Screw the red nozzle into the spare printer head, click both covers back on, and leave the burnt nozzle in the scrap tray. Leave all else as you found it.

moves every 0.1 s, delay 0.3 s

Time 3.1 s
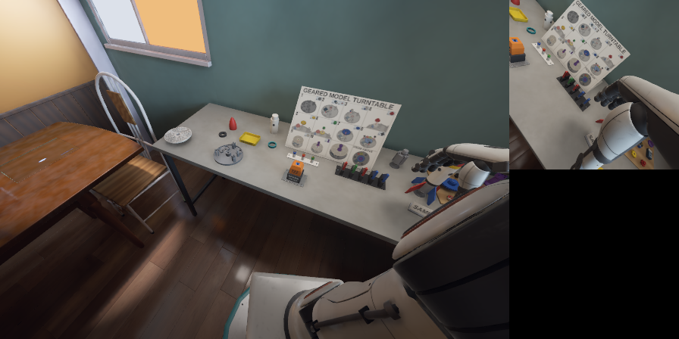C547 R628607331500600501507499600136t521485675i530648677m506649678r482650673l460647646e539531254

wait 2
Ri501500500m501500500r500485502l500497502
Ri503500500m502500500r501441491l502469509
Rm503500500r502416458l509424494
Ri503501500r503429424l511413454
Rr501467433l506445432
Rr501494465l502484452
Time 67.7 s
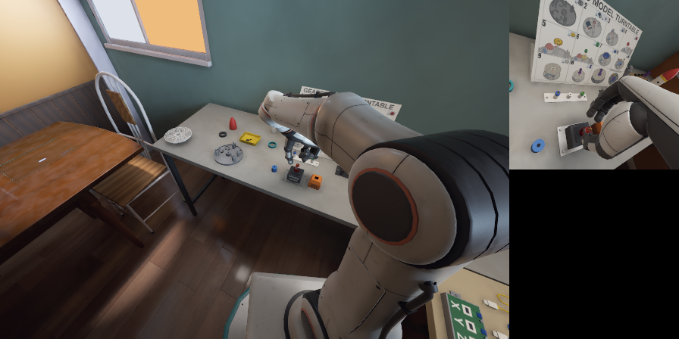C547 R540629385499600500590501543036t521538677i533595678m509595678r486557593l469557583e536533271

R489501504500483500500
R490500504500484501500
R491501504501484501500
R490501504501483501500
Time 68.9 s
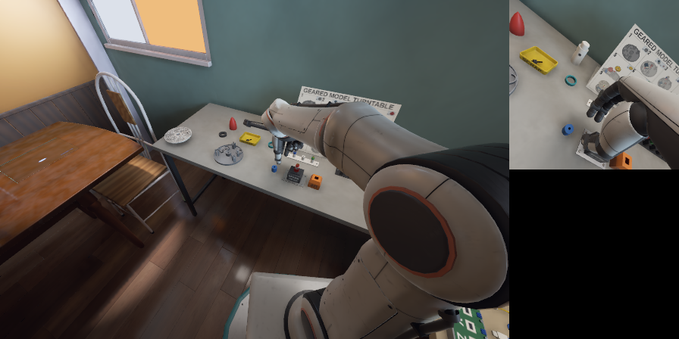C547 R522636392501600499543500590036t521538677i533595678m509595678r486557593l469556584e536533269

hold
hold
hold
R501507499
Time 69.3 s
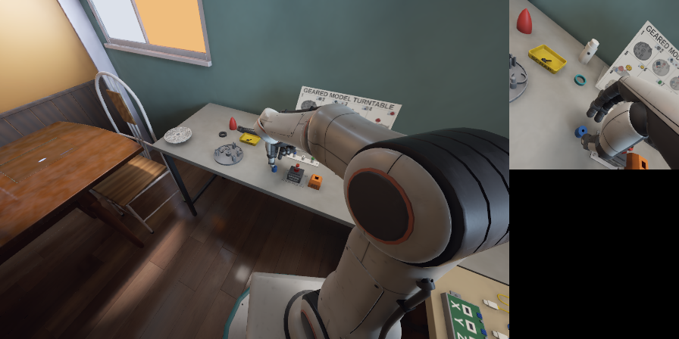C547 R519640394500600500543500590036t521538677i533595678m509595678r486557593l469556584e536533271

R501516499
R501521499
R501520499t500504500i500497500m500497500
R501518499t500506500i500495500m500495500
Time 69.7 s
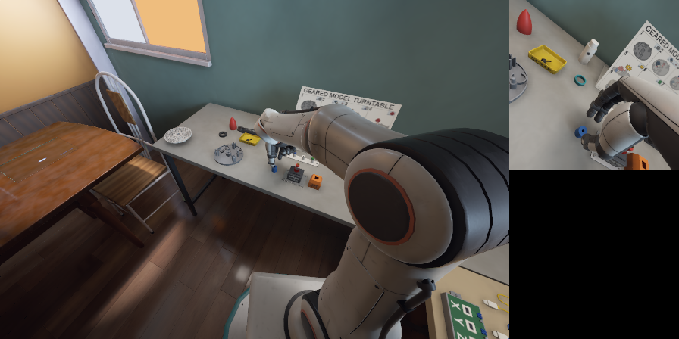C547 R519641394500600500543500590036t521538677i533595678m509595678r486557593l469556584e536533272

R501514499i500495500m500495500
R501508499t500505500i500495500m500495500
Rt500505500i500495500m500495500
Rt500505500i500495500m500495500
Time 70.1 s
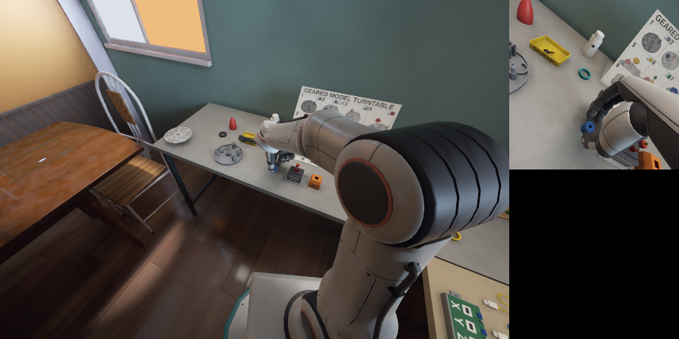C547 R520651394500600500543500590028t521542677i533591678m509592678r486557593l469556584e534534277

Rt500505500i500495500m500494500
Rt500502499i500499499m500499499
R500499499t501510497i500496498m499496498r500501499l501500499
Rt502519494i499492497m499493496r500500496l501501496
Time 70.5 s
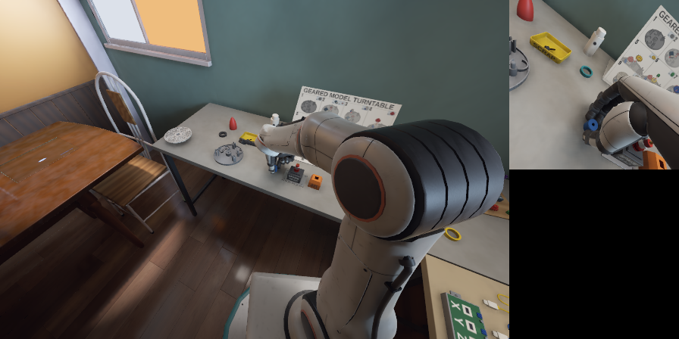C547 R520653394500600500543500590019t521546677i533586678m509587678r486557593l469556584e534534277

Rt502524492i498489496m499490495
Rt502522493r500500496l501501496
Ri498489497m500489496r500500496l501501497
R501497499m500490496r500500496l501501497
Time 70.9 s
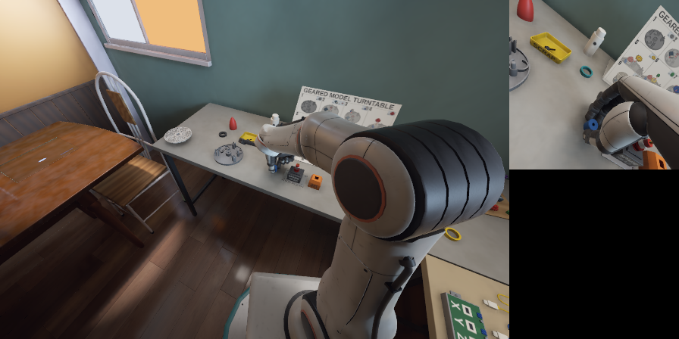C547 R520653394500600500543500590015t522549676i534585678m509586678r486557591l470556582e534534277

R501488499r500501496l500501497
R501478499r500501496l500500497
R501466500r500501496l500501497
R502457499
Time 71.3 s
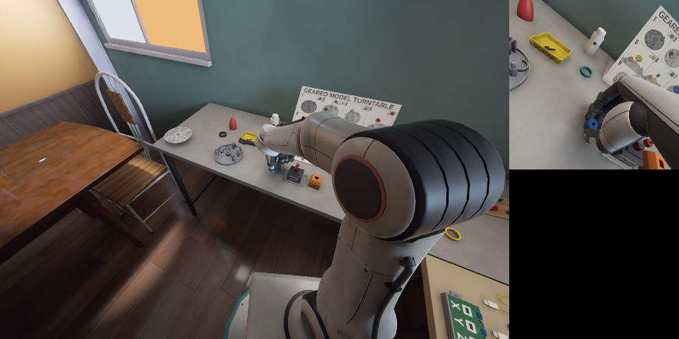C547 R520652393500600500543500590015t522549676i534585678m509585678r486557586l470558577e535534276

R510455494r499501497l500501497
R521461488
R532472483500500500500
R538485479t501521493r500502499
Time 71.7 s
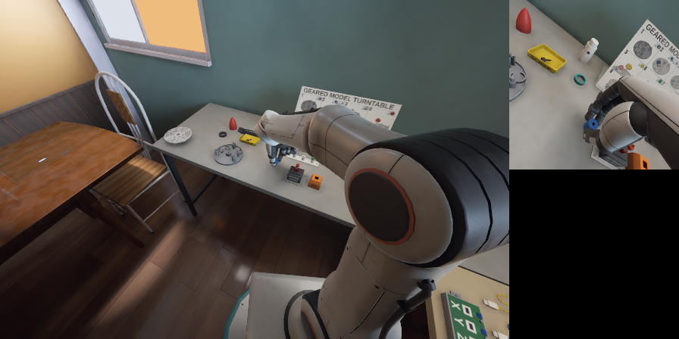C547 R520636393500600501543500590015t522549676i534585678m509585678r486558582l470559574e537532267

R537495480500500500500
R532500483
R520508489500500499500r499502499
R509513495
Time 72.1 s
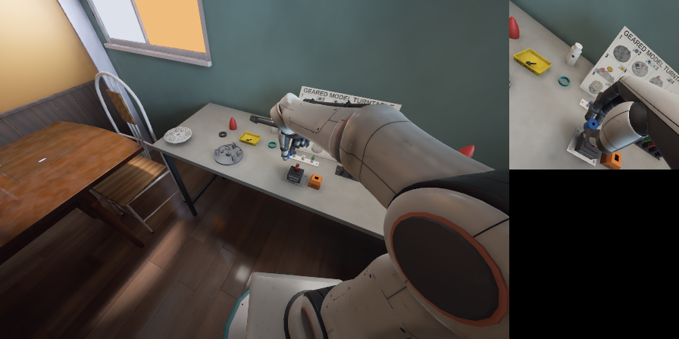C547 R534626386500600501543499590015t522549676i534585678m509585678r486559580l469559572e540531255

R502510498
hold
hold
hold
